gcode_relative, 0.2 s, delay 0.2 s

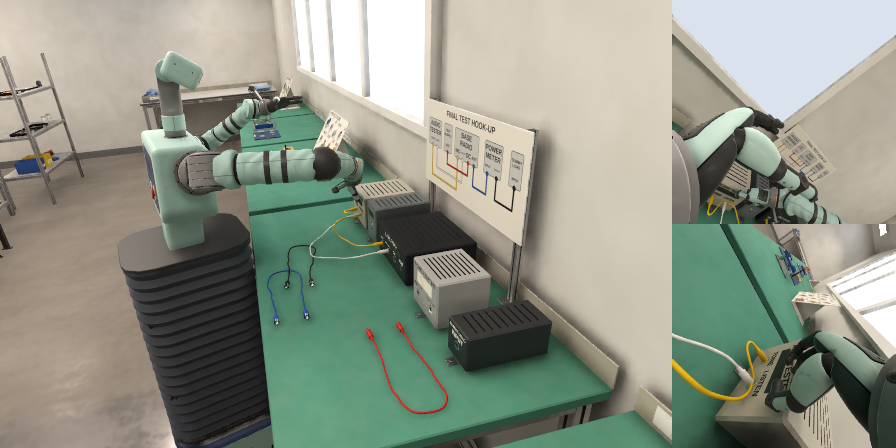R 588 -63 966, 32 4 -94, 24 96 13, 15, tips 14 21 90, 14 59 91, 5 37 63. L 467 195 1312, -2 -98 18, -100 2 3, 81, tips 13 10 103, 18 -89 104, 3 -89 105. Base. Camera -135 -1375 1553, 40 82 -42, 88 -46 -7

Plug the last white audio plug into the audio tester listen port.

T1 G91 G1 X1.4 Y4.0 Z-27.5 A-1.7 B1.7 C0.8 S14.9
T2 G91 G1 X0.4 Y0.8 Z-0.3
